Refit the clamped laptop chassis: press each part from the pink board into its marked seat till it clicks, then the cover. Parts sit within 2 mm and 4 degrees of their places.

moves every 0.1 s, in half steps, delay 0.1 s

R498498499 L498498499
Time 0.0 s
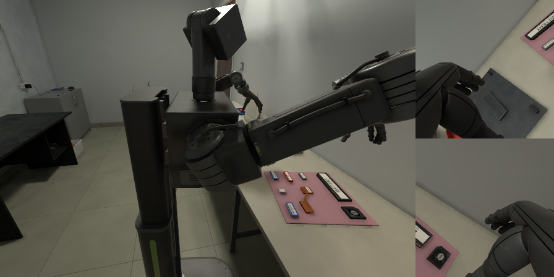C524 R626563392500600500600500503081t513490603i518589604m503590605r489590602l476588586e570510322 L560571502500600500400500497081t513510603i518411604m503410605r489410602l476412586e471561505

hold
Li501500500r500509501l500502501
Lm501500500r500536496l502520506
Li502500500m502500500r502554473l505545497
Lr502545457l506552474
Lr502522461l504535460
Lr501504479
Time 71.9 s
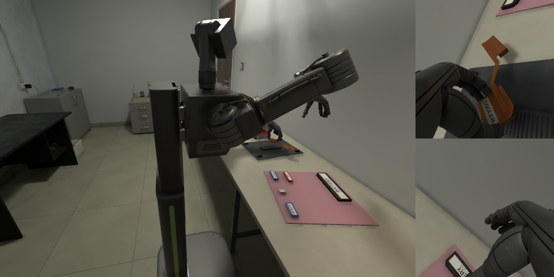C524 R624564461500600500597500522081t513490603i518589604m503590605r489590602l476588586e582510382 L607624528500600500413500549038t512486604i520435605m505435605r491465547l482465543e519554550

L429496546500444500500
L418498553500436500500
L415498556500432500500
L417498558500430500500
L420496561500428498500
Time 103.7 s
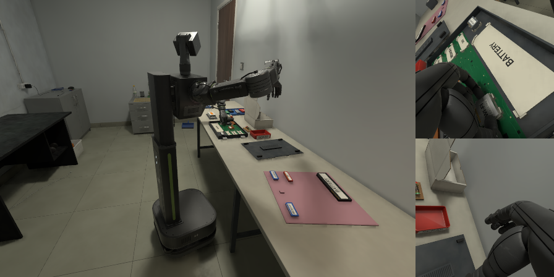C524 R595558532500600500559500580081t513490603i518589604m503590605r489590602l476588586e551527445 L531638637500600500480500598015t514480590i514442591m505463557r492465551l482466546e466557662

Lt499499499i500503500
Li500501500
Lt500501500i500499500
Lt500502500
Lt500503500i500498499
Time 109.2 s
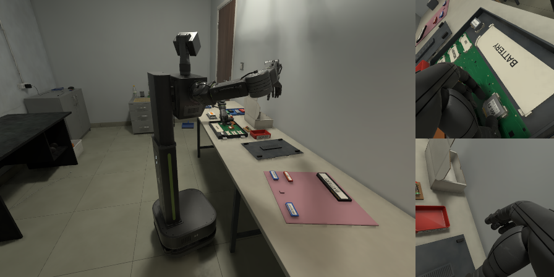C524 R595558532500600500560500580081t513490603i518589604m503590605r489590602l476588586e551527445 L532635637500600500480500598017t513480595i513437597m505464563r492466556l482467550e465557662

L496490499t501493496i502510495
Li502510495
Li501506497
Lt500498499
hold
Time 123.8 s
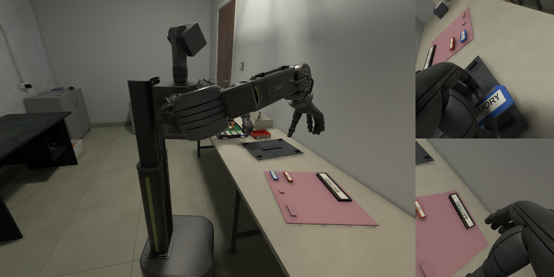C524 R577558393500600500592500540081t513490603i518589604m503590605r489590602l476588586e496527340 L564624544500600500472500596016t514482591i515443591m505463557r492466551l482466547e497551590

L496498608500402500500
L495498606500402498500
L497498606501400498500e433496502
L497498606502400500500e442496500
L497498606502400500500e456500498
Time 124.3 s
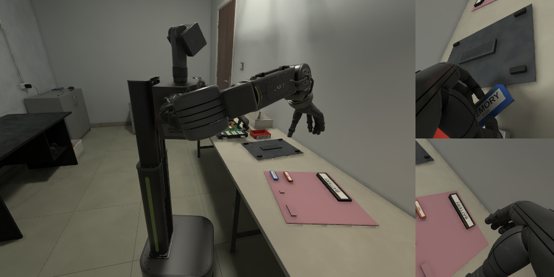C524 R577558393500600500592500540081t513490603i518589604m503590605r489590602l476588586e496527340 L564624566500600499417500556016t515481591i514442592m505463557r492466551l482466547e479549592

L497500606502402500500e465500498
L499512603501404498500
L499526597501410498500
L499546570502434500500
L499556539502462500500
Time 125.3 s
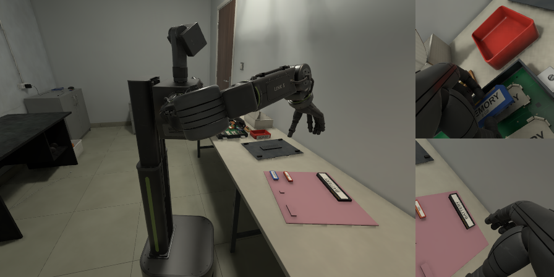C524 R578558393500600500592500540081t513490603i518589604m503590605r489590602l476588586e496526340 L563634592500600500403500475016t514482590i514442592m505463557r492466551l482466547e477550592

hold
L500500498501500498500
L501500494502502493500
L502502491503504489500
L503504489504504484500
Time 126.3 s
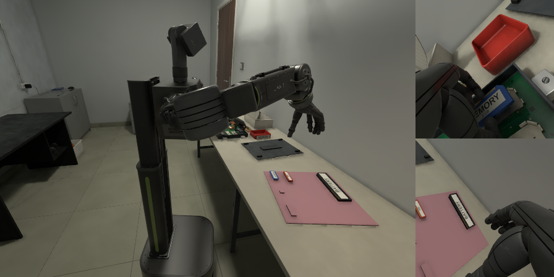C524 R578558393500600500592500540081t513490603i518589604m503590605r489590602l476588586e496526340 L565636590511599503403511478016t514482590i514443592m505463557r492466551l482466547e477551592

L499512496
L500512498
L498512499
L498514499
L498498499i500502499
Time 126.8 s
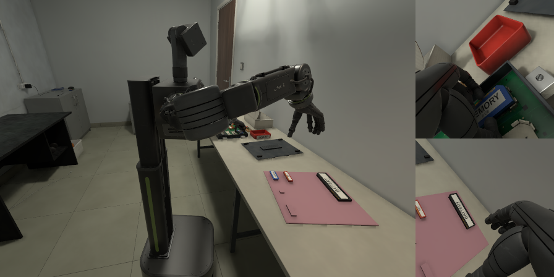C524 R577558393500600500592500540081t513490603i518589604m503590605r489590602l476588586e496526340 L565638589514599503403514479016t514482590i514443592m505463557r492466551l482466547e479551592

Lt500500501i500499500
Lt500501500
Lt500502500i500498500
Lt500503499i500497500
Lt500503500i500497500
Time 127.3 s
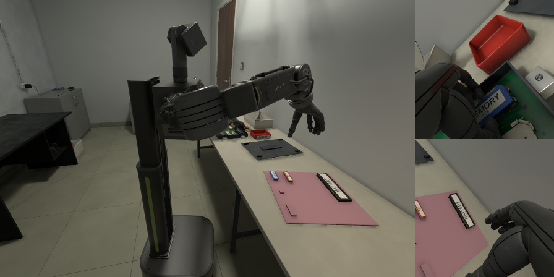C524 R578558393500600500592500540081t513490603i518589604m503590605r489590602l476588586e496526340 L565638589513599503403514479018t514483590i514442592m505463557r492466551l482466547e479551592

L500498500t499503500i499496500
L498488500t499500500i499496500
L498478500t500499500
L498478499i500498500m500500502r500500501l500500501
L498484499m500500503r500500502
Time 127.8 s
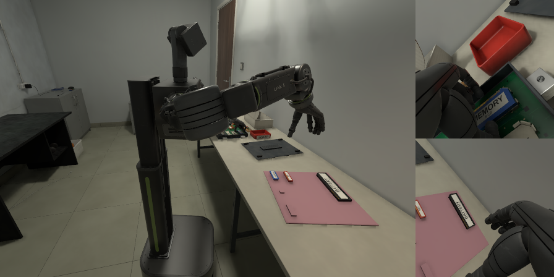C524 R578558393500600500592500540081t513490603i518589604m503590605r489590602l476588586e496526340 L565637589513599503403514479022t513485590i513437592m505463557r492466551l482466547e478551592

Lm500500504r500501503
Ll500500501
Lm500500502l500500501
Lr500500501l500501502
L498498500499500506500t500496500i500505499r500500501
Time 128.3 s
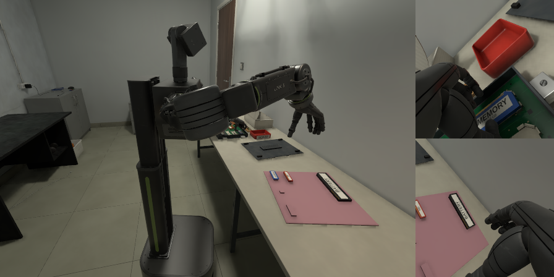C524 R578558393500600500592500540081t513490603i518589604m503590605r489590602l476588586e496526340 L565635589513599503403514479022t514485590i514436592m505464562r492467554l482466548e477551592

L500498502497500519500t501490500i501511500
L500498500494500526500t501489500i501511500
L500498498495500522500i501505500
L499500494t500499500i500502499
L497504497t500496497i502509495m500500499r500499499l501500499
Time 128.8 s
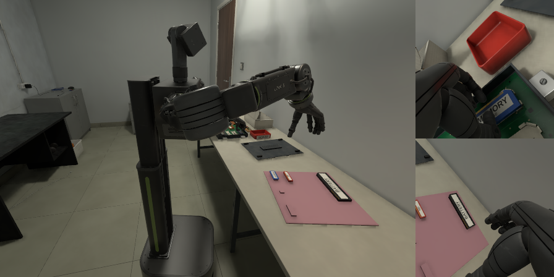C524 R578558393500600500592500540081t513490603i518589604m503590605r489590602l476588586e496526340 L565635589501600500402501478006t515474590i515446592m505464562r492467555l482467550e479550592

L498510499t500504500i500502500m500500501r499500500l501500501
L498512500t500499500m500500501
L500514500t501493498i501505499m500500499r500500499l500499500
L500514498t500500501i500498501m500499500r500500501l500499500
L498514499t500498499i500502499r500500501l500500499
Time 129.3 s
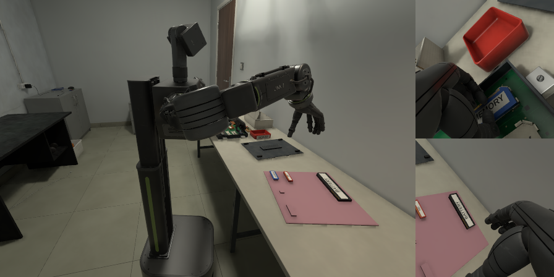C524 R577558393500600500592500540081t513490603i518589604m503590605r489590602l476588586e496526340 L565637589500600500402500478001t515471589i516452590m505464562r492466555l482467550e481550592

L498512499t500503502i499496502m500500501r500500501l500501501
L496516499i499495502
L496520501t500503503i499495503
L498524500t500504503i499494503
L498528500t500505504i498494504
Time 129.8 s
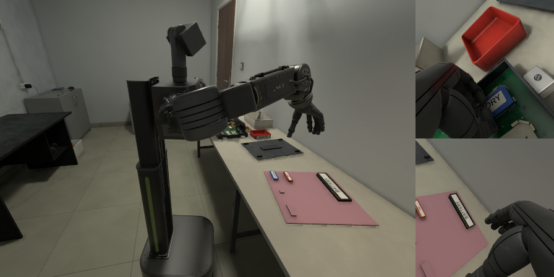C524 R577558393500600500592500540081t513490603i518589604m503590605r489590602l476588586e497526340 L565638589502600500402502478000t514470588i516451589m505463563r492466556l482468550e482551592

L499532502i498493505
L499536502t500506505
L499540502t501507506i498492506
L503504503500500502500t501508507i498492507
L501504504t501503504i499496504l500500499
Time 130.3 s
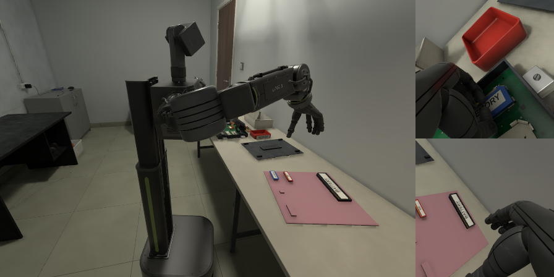C524 R576558392500600500592499540081t513490603i518589604m503590605r489590602l476588586e497526340 L565639589503600500402503478000t514470587i516450588m505463563r492466556l482468550e483551592

L505508505500500500500t501498501i500502501m500500498r500500498l501499498
Lt501493498i501506498m500500497
Li501506498r500500497l501500498
Lm500500497l500500498
L499504502t500500501i500502501m500500497r500500498
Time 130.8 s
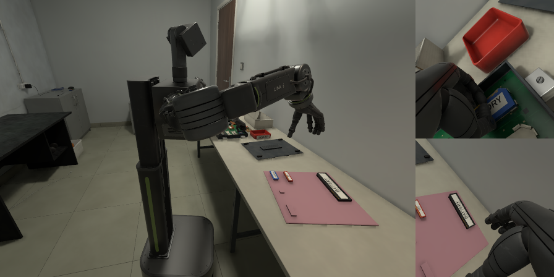C524 R577558393500600500592500540081t513490603i518589604m503590605r489590602l476588586e497526340 L566639589503600500403503478000t515465587i516454588m505463560r492466553l483467548e482551592

L496486501t500503502i499499502r500500498l500500498
L496466501t500504502i499498502m500500497r500500498
L496462501t500505502i499497502r500500498l500500498
Lt500506502i499495502m500500503r500500502l500500502
L498486499r500500503
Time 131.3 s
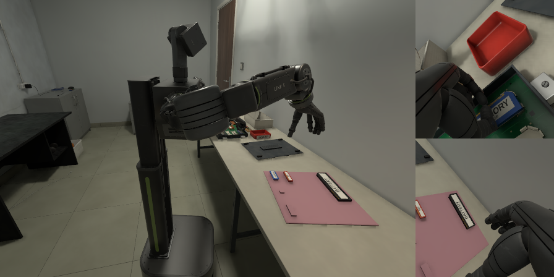C524 R578558393500600500592500540081t513490603i518589604m503590605r489590602l476588586e496526340 L566635590502600500403502478000t515469589i516452590m505463556r492467550l482467545e480550592

hold
Lm500500502r500500502
Lm500500502r500500502l500500501
L498502499l500500501
L498506499m500500502l500500501
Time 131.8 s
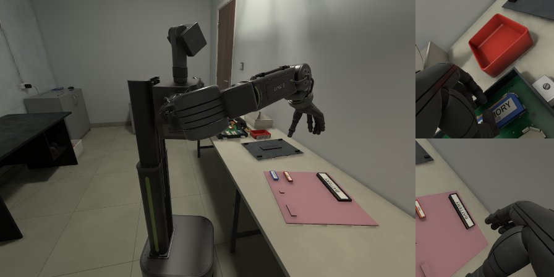C524 R578558393500600500592500540081t513490603i518589604m503590605r489590602l476588586e496526340 L566634589502600500402502478004t515473590i515448591m505464561r492467555l482467549e479550592

L498510499l500500501
L498512500
L500514500
L500514500
L500514498
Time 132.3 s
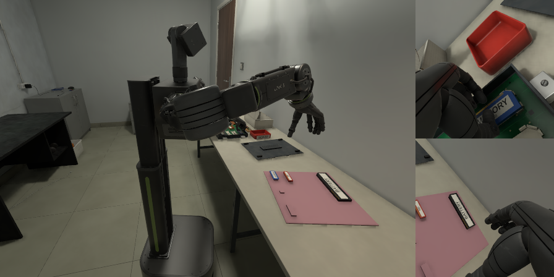C524 R578558393500600500592500540081t513490603i518589604m503590605r489590602l476588586e496526340 L566636590502600500402502478004t515473590i515448591m506464562r492467555l482467550e480550592

L498512499
L498512499
L498514500
L498516500
L500520500i500499501
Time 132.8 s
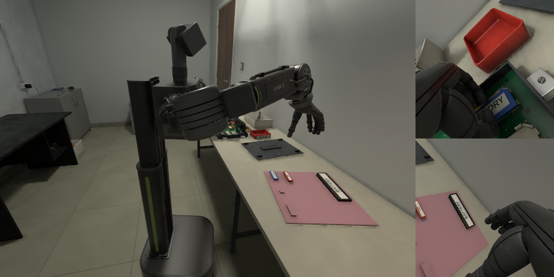C524 R577558393500600500592500540081t513490603i518589604m503590605r489590602l476588586e496526340 L566638589503600500403503478003t515473589i515449591m506464562r492467555l482467550e482551592

L500524500t500501502
L500528500
L500532502i499498503
L500536502t500501504
L500540502i499497504
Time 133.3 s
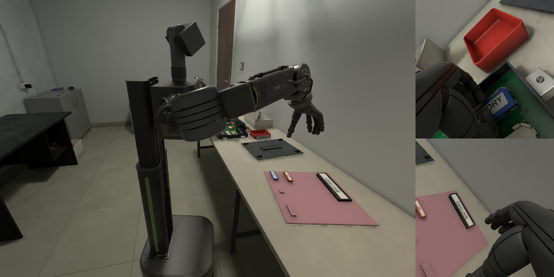C524 R577558392500600500591499540081t513490603i518589604m503590605r489590602l476588586e497526340 L566638589504600500403504478003t514472588i515449590m506464562r492467555l482467550e483551592

L503506505500500500500t500502505
L503506503499500502500
L508508506500500500500t501504506i499498505
Li499496504
L503512503500500500500
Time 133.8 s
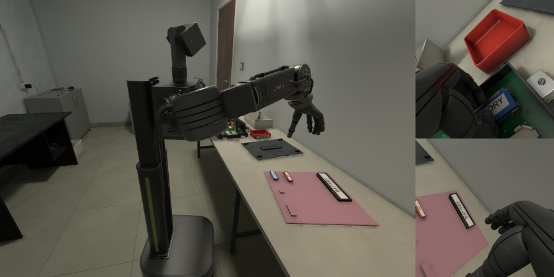C524 R577558393500600500592500540081t513490603i518589604m503590605r489590602l476588586e497526340 L566638589504600500403504478003t514473590i515451591m506464562r492467555l482467550e482551592

Li499494503
L501510504
L501494504i499494503
L501472504i499493503
L501468504
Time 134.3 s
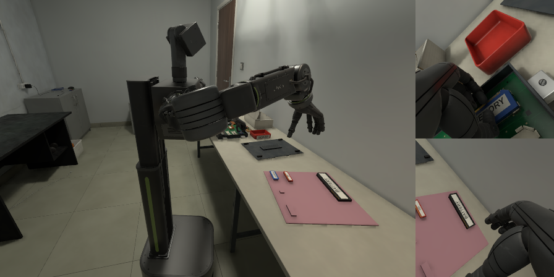C524 R577558393500600500592500540081t513490603i518589604m503590605r489590602l476588586e497526340 L566637589504600499403504478004t515473592i515449593m506464562r492467555l482467550e482551592

Lt500501500
L495484497t500499498i500503498
Lt500498497i501504497
L498496499i501504497
hold
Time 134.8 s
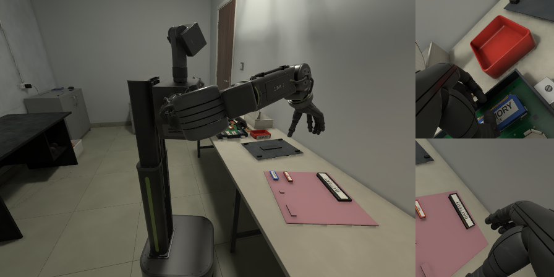C524 R577558393500600500592500540081t513490603i518589604m503590605r489590602l476588586e496526340 L566633590504600500403504478006t515474591i515447592m506464562r492467555l482467550e479550592

L498500499
L493500496500500502500
L488500495501500506500
L488498493
R498500499 L490498492501500506500
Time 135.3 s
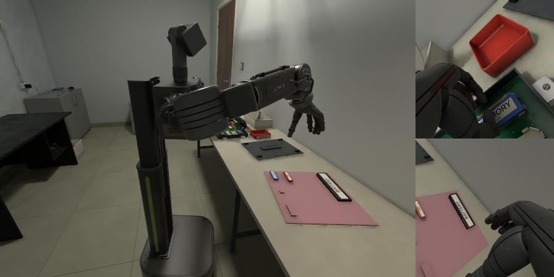C524 R577558393500600500592500540081t513490603i518589604m503590605r489590602l476588586e496526340 L565633589502600500403502478005t515473591i515448591m506464562r492467555l482467550e479550592

hold
hold
hold
L498502500
L500506500
L500510500
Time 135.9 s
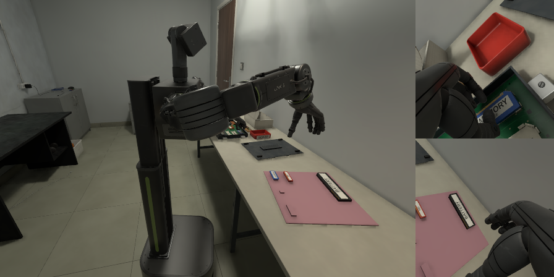C524 R578558393500600500592500540081t513490603i518589604m503590605r489590602l476588586e496526340 L564633589500600500403500477005t515473591i515448591m505464562r492467555l482467550e479550592

L500512498
L498512499
L498510499
L498510500
L498510500
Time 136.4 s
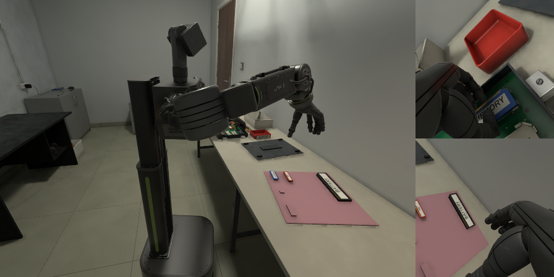C524 R578558393500600500592500540081t513490603i518589604m503590605r489590602l476588586e496526340 L565636589500600500403500478005t515473591i515448591m506464562r492467555l482467550e480550592

L498512500
L498512499
L500510498
L498498499
hold
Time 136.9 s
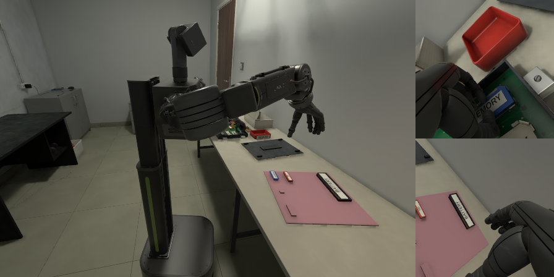C524 R577558393500600500592500540081t513490603i518589604m503590605r489590602l476588586e496526340 L565638589501600500403501477004t515473590i515448591m506464562r492467555l482467550e481550592

Li499500501
L498498500
hold
hold
Li500500501
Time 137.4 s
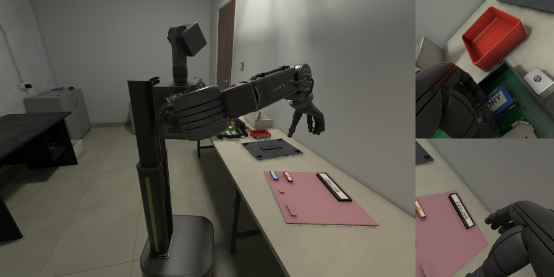C524 R577558393500600500592500540081t513490603i518589604m503590605r489590602l476588586e496527340 L565637589500600500403500478004t515473591i515448592m506464562r492467555l482467550e481550592

hold
L498500500
L499502502498498500500
hold
L499502504
